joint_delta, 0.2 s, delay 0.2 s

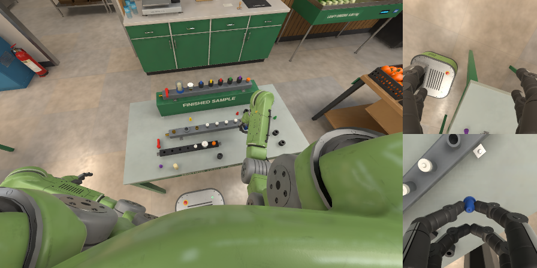R joints 22 -16 56 68 126 139 -128, 445 -343 942, 0 0 -100, -61 -79 0, 9, tips 18 -13 146, 18 12 146, -18 6 143, -18 -6 143. L joints 61 -28 61 81 117 151 -104, 248 491 968, 0 0 -100, 94 33 0, 126, tips 18 74 147, 18 -74 147, -18 -74 147, -18 74 147. Torso joints 811. Base. Head -10 62. Camera 95 -11 1639, 46 -8 -88, -18 -98 0

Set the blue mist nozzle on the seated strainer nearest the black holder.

R409674420396518477608491t500510496i500486494m500493497r500506497 L502500500500501500498500 B500500500 E500500
